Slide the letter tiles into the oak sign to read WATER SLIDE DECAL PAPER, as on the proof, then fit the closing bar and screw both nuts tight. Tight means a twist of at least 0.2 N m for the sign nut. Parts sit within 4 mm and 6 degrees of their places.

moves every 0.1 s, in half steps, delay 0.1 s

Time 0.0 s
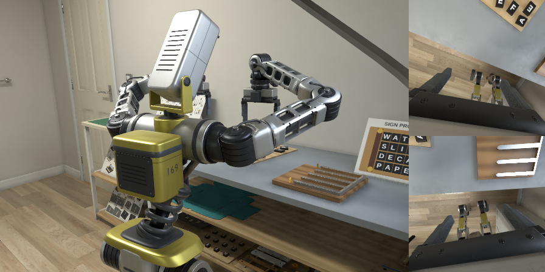C514 R547568556500600500581500442110e584542502 L489567621500600500581500442110e424541609

hold
R500494500 L500494500
R500480500e500482500 L500480500e500482500
R500464500e500464500 L500464500e500464500
R500454500e500454500 L500454500e500454500
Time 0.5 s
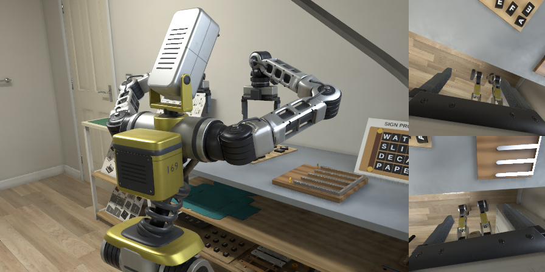C514 R547564557500600500581500442110e584538502 L489563621500600500581500442110e424537609

R500456500e500456500 L500456500e500456500
R500462500e500460500 L500462500e497460501
R500478500e503474499 L500478500e497474501
hold
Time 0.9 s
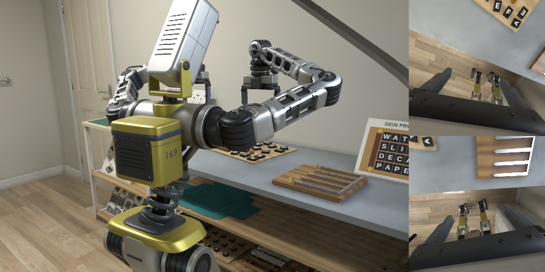C514 R546556556500600500581500442110e584530502 L489555621500600500581500442110e424529609

hold
hold
hold
hold
B500500499
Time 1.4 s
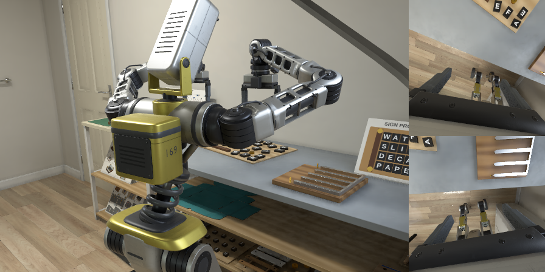C514 R547556556500600500581500442110e584530502 L489555621500600500581500442110e424529609

B500500495
B501500489
B501500483
R500500500 B502500478
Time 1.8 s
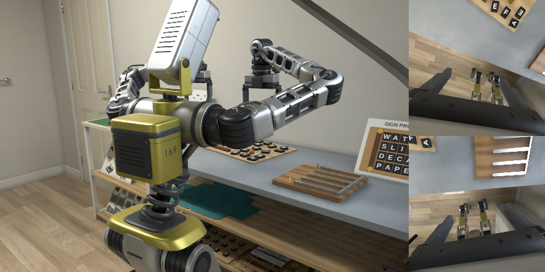C514 R548556555500600500580500440110e584530500 L492555621500600500580500440110e425529610

B502500472
R501500498 B502500467
L503500499 B503500461
B503500456
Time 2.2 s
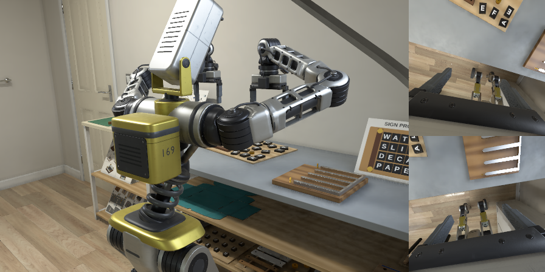C514 R553556548500600500574500433110e585530491 L503555619500600500575500433110e435529613

B504500451
B504500447
B504500443
B504499438
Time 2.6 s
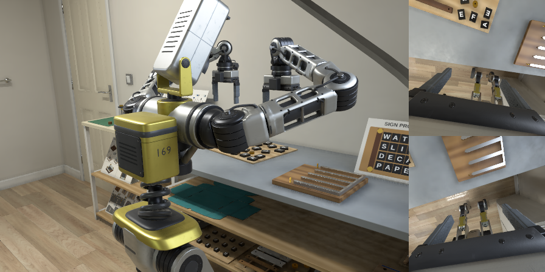C514 R562556533500600500562500421110e583530470 L525555612500600500562500421110e459529618

B505499434
L503500499 B505500431
B505500428
B505500424
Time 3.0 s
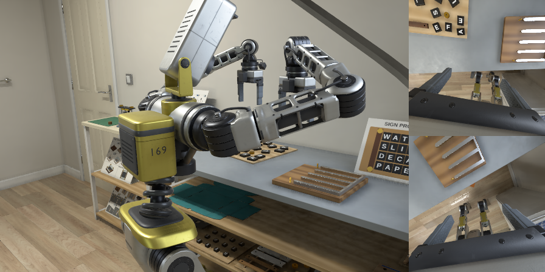C514 R569556517500600500547500412110e579530454 L547555600500600500547500412110e479528619

R501500498 B505499421
B506499419
B506500418
B506500416
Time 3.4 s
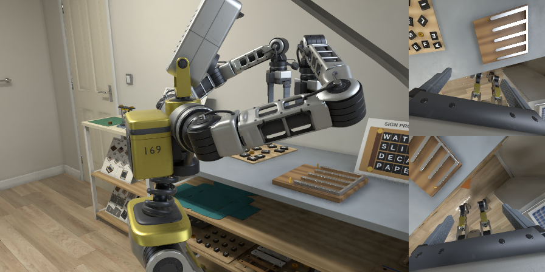C514 R573556493500600500524500403110e568530430 L571555580500600500525500403110e509529614

B506500415
B506499414
B506499413
B506499413
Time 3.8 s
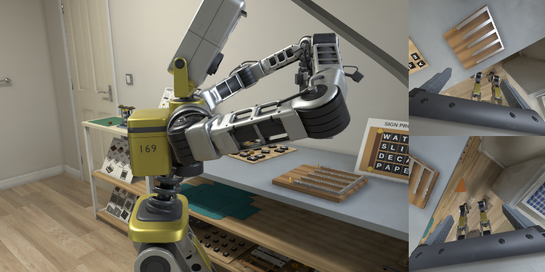C514 R570556468500600500499500400110e550530409 L591555552500600500499500400110e540528601

B506500414
B506500415
B506500416
B506499417
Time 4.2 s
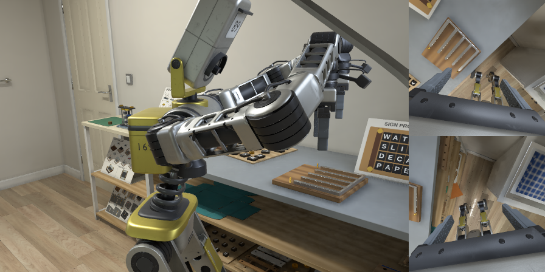C514 R560556442500600500470500405110e520530389 L604555516500600500470500405110e572528575

B506499419
B506500421
B505500424
B505500427
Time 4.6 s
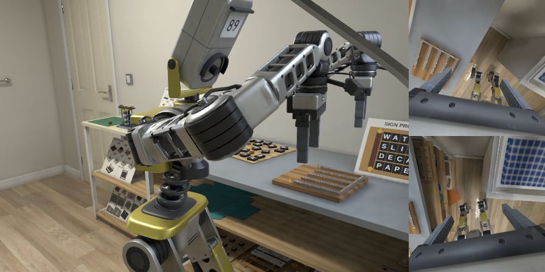C514 R546556423500600500448500414110e495530381 L607555485500600500448500414110e589528549

B505499431
B505500434
B504500438
B504500441
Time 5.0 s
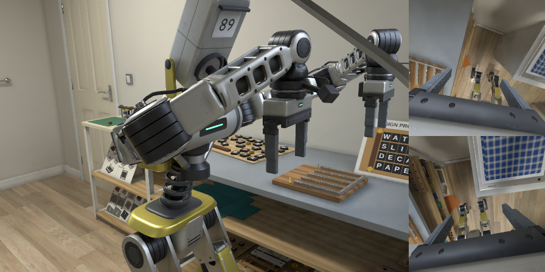C514 R532556409500600500432500427110e473530379 L603555458500600500432500426110e599528525

B504499446
L500500500 B504500451
B503500456
L501500503 B502500461
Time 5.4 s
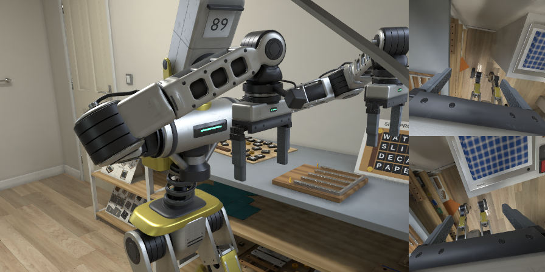C514 R520556402500600500423500436110e460530380 L597555441500600500423500436110e602528510

B502500466
B502500471
R502500501 L502500501 B502500477
B501500483
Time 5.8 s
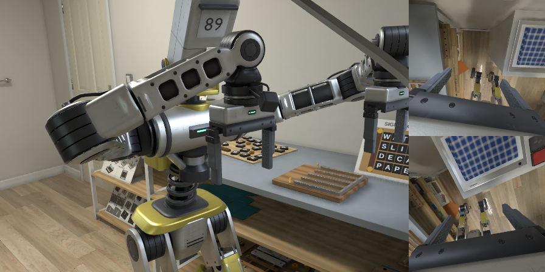C514 R511556398500600500417500444110e448530382 L592555430500600500417500444110e604529496

R502500501 L501500503 B501500488
hold
R502500501
hold
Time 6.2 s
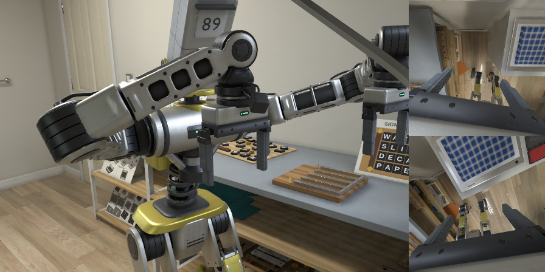C514 R509556397500600500415500447110e444530383 L591555427500600500416500446110e604529492

hold
hold
B499500500
B494500501
B485500502
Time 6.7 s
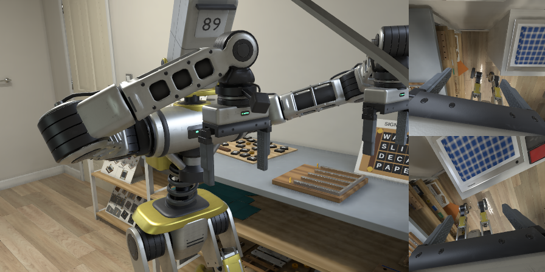C514 R509556398500600500415500447110e444530383 L591555427500600500416500446110e604529492

B475500504
B465500505
B456500507
B449500508
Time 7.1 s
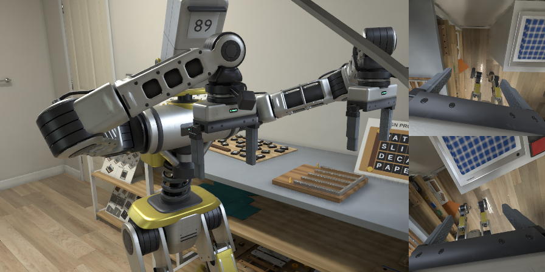C514 R503556410500600500416500445110e438530395 L584556441500600500416500445110e596529506

B443499509
B437499509
B434499510
B432500510
